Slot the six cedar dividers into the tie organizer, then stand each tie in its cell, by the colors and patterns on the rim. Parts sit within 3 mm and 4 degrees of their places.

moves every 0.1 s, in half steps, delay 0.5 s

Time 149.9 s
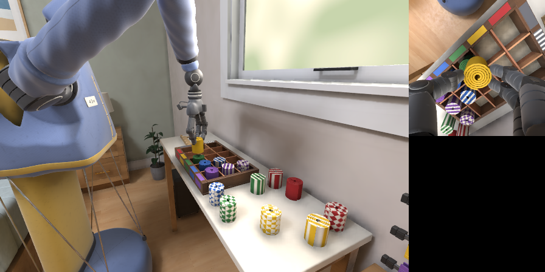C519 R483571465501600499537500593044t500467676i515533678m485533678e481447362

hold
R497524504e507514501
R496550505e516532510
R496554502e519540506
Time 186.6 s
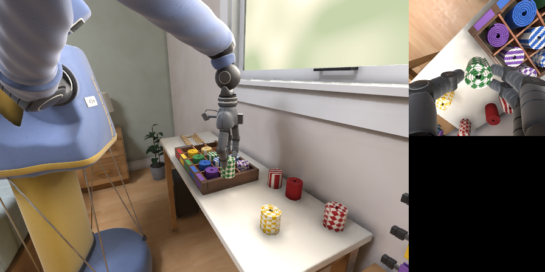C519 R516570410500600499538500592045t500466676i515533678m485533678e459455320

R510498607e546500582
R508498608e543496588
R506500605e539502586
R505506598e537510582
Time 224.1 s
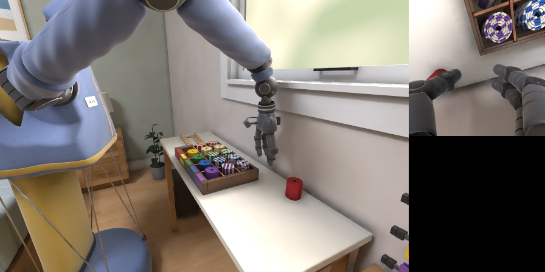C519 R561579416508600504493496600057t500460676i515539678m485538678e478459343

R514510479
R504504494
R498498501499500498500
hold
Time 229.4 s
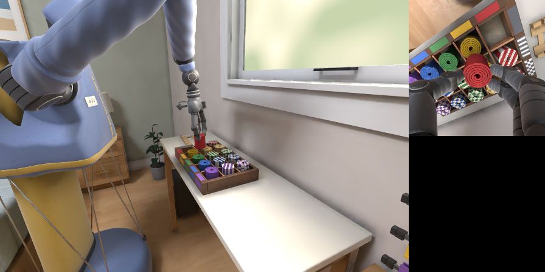C519 R483570477511599500522497597044t500466676i515532678m485532678e483442376

hold
R498498501
hold
hold
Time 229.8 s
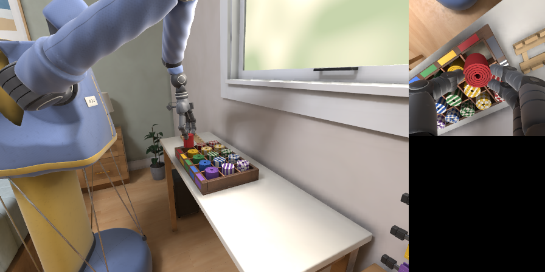C519 R474574484511599500525498597044t500466676i515532678m485532678e486443389

hold
hold
R499498503
hold
hold
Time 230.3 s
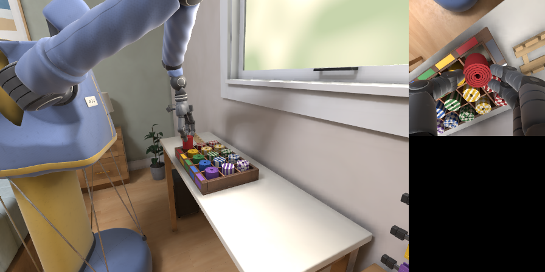C519 R474575484510599500525497597044t500466676i515532678m485532678e487444390

hold
R496524502
R496548505
R497554504
R499544503e515534508
R496532502e510522506
R496518502
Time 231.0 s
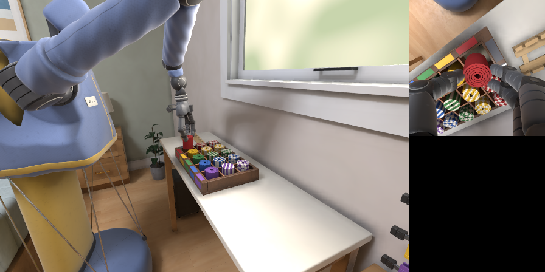C519 R474577484510599500525497597044t500466676i515532678m485532678e488446390

R496506502
hold
hold
Rt500509498i500493499m500493499
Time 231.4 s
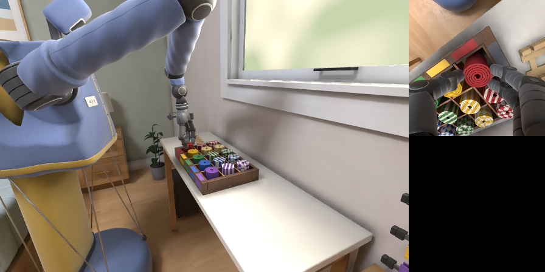C519 R474588485510599500525497597044t500466676i515532678m485532678e491453393

R498500501t500503499i500497499m500498499
Rt500499500i500501500m500501500
Rt500498500i500502500m500502500
Rt500497500i500504500m500503500
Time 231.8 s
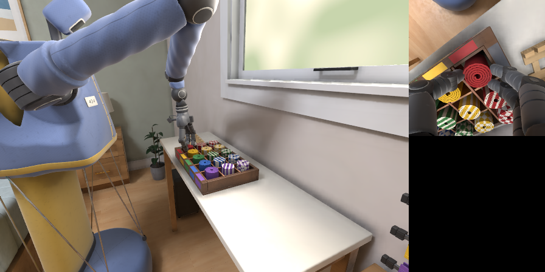C519 R474589485510599500525497597044t500466676i515532678m485532678e492454394

Rt500496500i500505500m500505500
Rt500495500i500505500m500505500
Rt500497500i500504500
Rt500499500i500503500
Ri500501500
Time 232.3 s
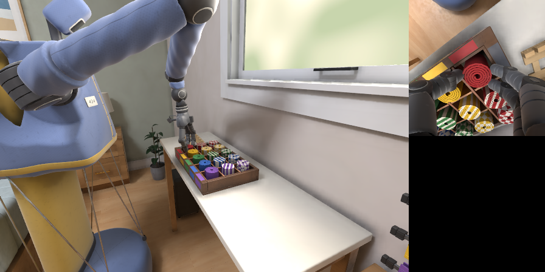C519 R474589485510599500525497597049t500463677i515534678m485534678e492454394

R498496501
R498484501
R498468501
R496446502
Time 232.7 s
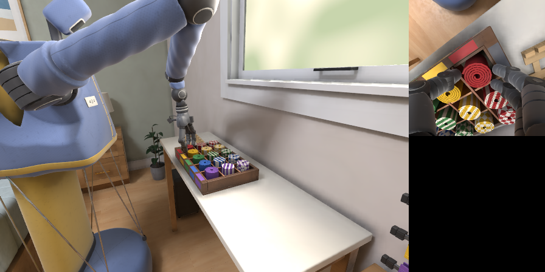C519 R474589485510599500525497597057t500459677i515539678m485539678e492454394

R495428503e477454478
R484418499500500500500e470444477
R472414498e468444476
R464420496e469450480
R463432494e473456482
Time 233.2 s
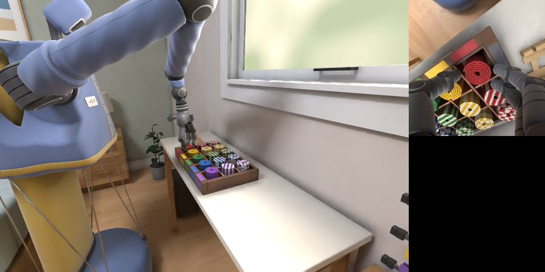C519 R474583485510599500525497597057t500459677i515539678m485539678e490450392

R469452496
R478468500
R487482502
hold
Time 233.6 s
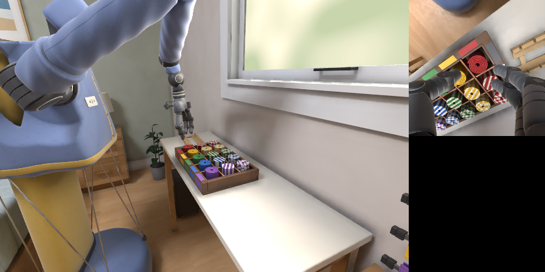C519 R470567484511599501525497597057t500459677i515539678m485539678e482437387

hold
hold
hold
hold
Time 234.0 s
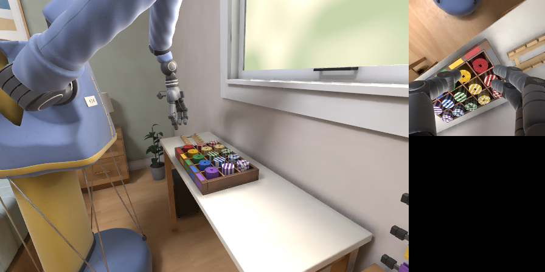C519 R464557483511599501525497597057t500459677i515539678m485539678e479431386

R496498502
hold
hold
hold
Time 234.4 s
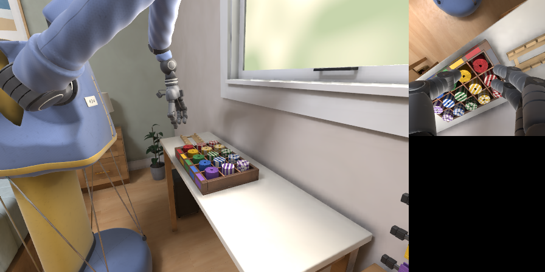C519 R464557483510599500525497597057t500459677i515539678m485539678e479431386

hold
hold
hold
hold
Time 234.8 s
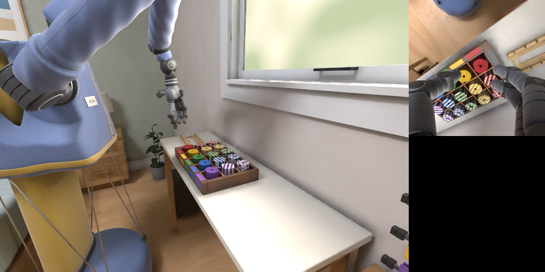C519 R464557483510599500525497597057t500459677i515539678m485539678e479431386

hold
hold
hold
hold
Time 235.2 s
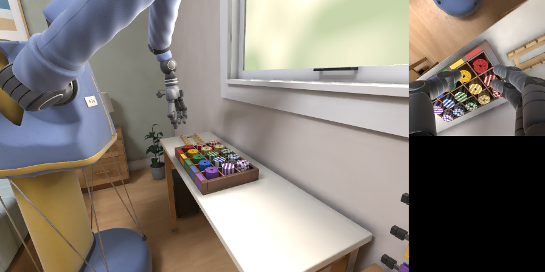C519 R464557483510599500525497597057t500459677i515539678m485539678e479431386

done
